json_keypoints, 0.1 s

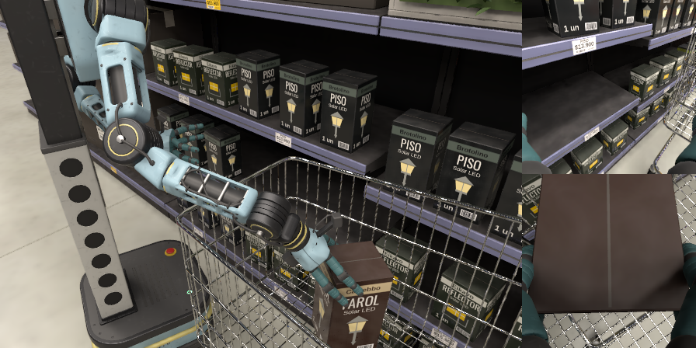R 336 -687 298, 62 -22 -76, -31 -95 2, 112, tips 18 -65 131, 19 66 131, -19 66 130, -19 -66 130. L 253 -101 363, 90 -42 -9, -42 -91 1, 112, tips 19 82 121, 19 -84 120, -19 -83 120, -19 85 120. Camera -69 -1155 906, 38 77 -52, 89 -46 -3
{"right": {"points": [262.4, -661.3, 388.3, 356.9, -624.9, 296.2, 315.9, -750.0, 298.9], "thumb": [18.1, -65.3, 130.6], "index": [18.6, 66.1, 130.7], "middle": [-18.6, 66.2, 129.9], "ring": [-18.6, -66.0, 129.8]}, "left": {"points": [144.6, -50.0, 374.1, 225.2, -160.2, 363.8, 280.8, -40.8, 363.1], "thumb": [18.5, 82.5, 120.6], "index": [18.6, -84.4, 119.6], "middle": [-18.6, -83.0, 120.3], "ring": [-18.6, 84.6, 119.6]}}

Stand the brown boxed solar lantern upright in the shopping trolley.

{"right": {"points": [261.7, -659.5, 384.2, 354.8, -629.1, 292.5, 317.1, -743.2, 295.1], "thumb": [17.8, -47.6, 135.5], "index": [19.6, 35.2, 137.1], "middle": [-17.6, 42.8, 135.7], "ring": [-17.6, -47.4, 135.1]}, "left": {"points": [144.2, -49.6, 374.3, 224.7, -159.8, 364.1, 280.3, -40.4, 363.3], "thumb": [18.5, 84.0, 119.4], "index": [18.6, -84.3, 119.7], "middle": [-18.6, -84.0, 119.5], "ring": [-18.6, 84.3, 119.8]}}
